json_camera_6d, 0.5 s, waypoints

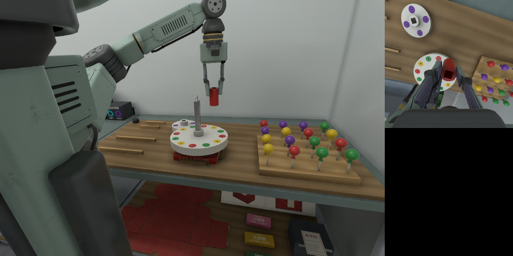R 75 -133 656, 6 92 38, 100 -5 -5, 30. Base. Camera 335, -6 -92 -38
{"arm": {"position": [0.075, -0.133, 0.656], "rotation": [0.031, -0.386, 0.922, 0.997, -0.047, -0.053], "gripper": 0.030}, "base": [0.000, 0.000, 0.000]}

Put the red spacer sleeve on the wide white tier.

{"arm": {"position": [0.011, -0.158, 0.558], "rotation": [-0.033, -0.375, 0.926, 0.997, -0.072, 0.006], "gripper": 0.020}, "base": [0.000, 0.000, 0.000]}
